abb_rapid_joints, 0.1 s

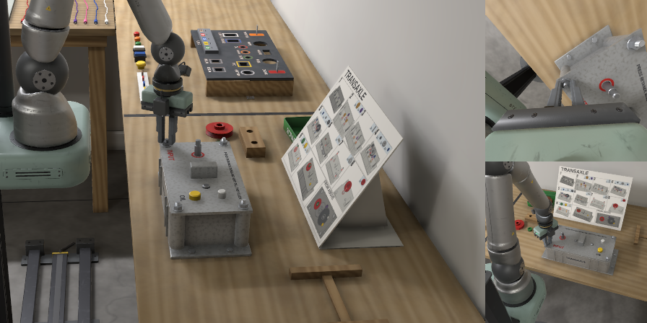R joints -8 8 -14 146 4 26 107, 321 -30 118, 0 0 -100, 88 -47 0, 16. Torso joints 576. Camera 172 -1766 957, 17 87 -46, 99 -16 6
MoveAbsJ [-7.6,8.0,-14.3,146.0,4.4,26.2,107.5], vmax, fine, tool0;
g_MoveTo 16.2;
Set_torso [575.9];

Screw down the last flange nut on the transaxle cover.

MoveAbsJ [-7.8,8.0,-14.6,146.0,4.5,26.2,109.2], vmax, fine, tool0;
g_MoveTo 0.0;
